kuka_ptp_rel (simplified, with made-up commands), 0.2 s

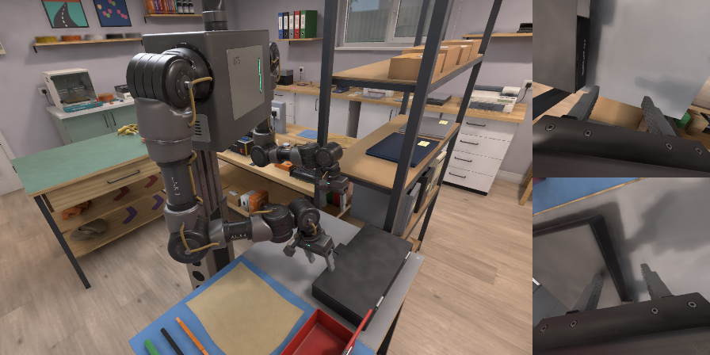R joints -4 7 -32 105 -8 -81 -27, 384 -90 60, 28 12 -95, -90 37 -21, 63. L joints -6 2 -18 116 -2 -100 89, 379 155 115, 16 -5 -99, -92 36 -16, 70. Torso joints 941. Base. Camera 463 -688 706, -34 80 -49, 93 37 -4

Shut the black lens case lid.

R: PTP_REL {A1 -0.24, A2 -0.65, A3 0.90, A4 0.89, A5 -0.52, A6 -1.23, A7 -0.52}
R: GRIP(62.5)
L: PTP_REL {A1 0.02, A2 -0.03, A3 0.05, A4 -0.05, A5 0.01, A6 0.02, A7 -0.06}
